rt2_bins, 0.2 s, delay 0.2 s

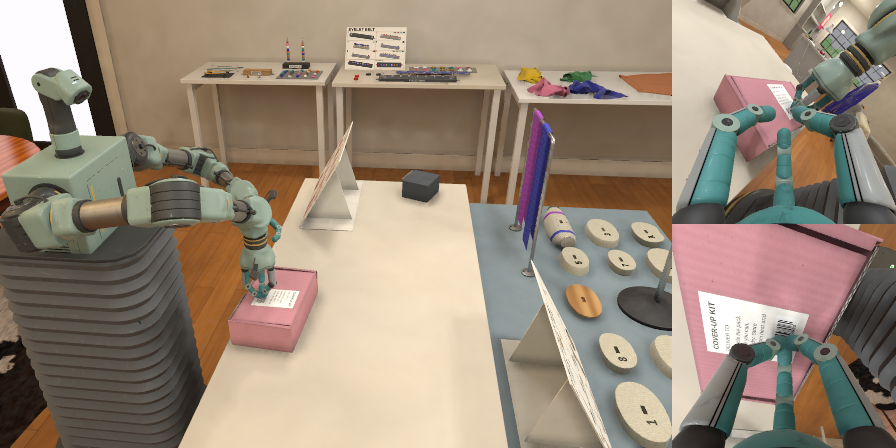R 481 -17 93, 1 0 -100, -94 35 -1, 0, tips 0 -5 147, 6 4 147, -6 5 147. L 459 157 156, 51 -84 -18, -19 -32 93, 24, tips 0 20 147, 17 -10 146, -18 -10 147. Base. Camera 843 -1144 942, -12 87 -48, 99 13 -2

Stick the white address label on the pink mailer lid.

0 124 118 157 128 128 128 186 128 103 132 147 139 132 109 140 132 129 143 145 128 128 128 166 128 129 128 128 127 128 128 128 128 128 128 128
